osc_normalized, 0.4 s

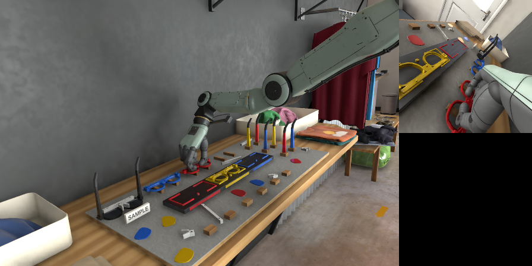R 666 257 21, 0 0 -100, -43 90 0, 10, tips 23 35 129, 24 76 130, 8 51 86, -14 48 76. Base. Camera -265 715 436, 86 -44 -26, -47 -88 -5

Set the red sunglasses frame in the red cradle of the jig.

[0.000, 0.000, 0.116, 0.000, 0.000, 0.000, 1.00, -0.003, 0.014, -0.003, 0.001, -0.012, -0.002, 0.000, 0.004, -0.039, 0.000, 0.007, -0.029, 0.000, 0.000, 0.000]
